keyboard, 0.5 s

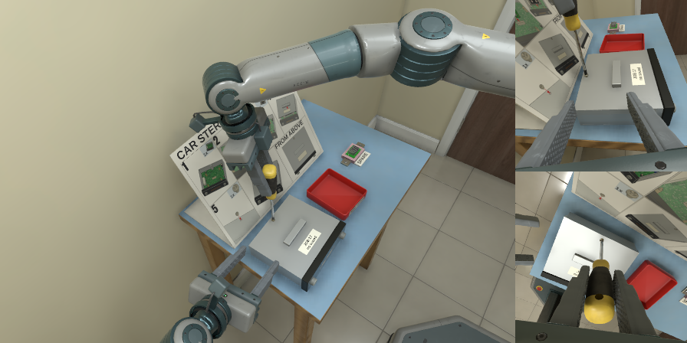R -19 610 474, 24 97 -5, 30 -2 95, 32. L -49 712 342, 41 47 78, 88 0 -47, 70. Base. Camera 815, -5 77 64, 100 7 0

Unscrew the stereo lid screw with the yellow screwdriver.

R> d4 s4 q63 x10
